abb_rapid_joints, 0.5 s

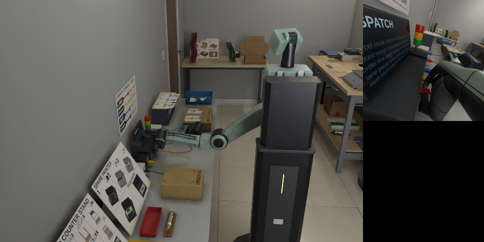R joints -85 45 51 -43 -78 101, 286 740 34, 12 36 -93, 99 -11 9, 3, tips 18 40 128, 24 71 132, 8 54 76, -13 51 67. Torso joints 576. Base. Camera -1513 277 1059, 90 14 -40, 14 -99 -3
MoveAbsJ [-85.2,45.0,50.7,-43.4,-78.2,100.6], vmax, fine, tool0;
g_MoveTo 3.4;
Set_thumb [17.6,40.1,128.1];
Set_index [24.2,71.1,131.5];
Set_middle [8.2,54.1,76.1];
Set_ring [-13.4,51.3,67.3];
Set_torso [576.5];
Set_base [0.0,0.0,0.0];

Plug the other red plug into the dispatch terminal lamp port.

MoveAbsJ [-85.1,44.2,52.3,-43.2,-78.6,99.9], vmax, fine, tool0;
g_MoveTo 0.0;
Set_thumb [24.9,60.6,117.3];
Set_index [28.5,50.0,117.9];
Set_middle [8.2,54.2,76.1];
Set_ring [-13.4,51.4,67.2];
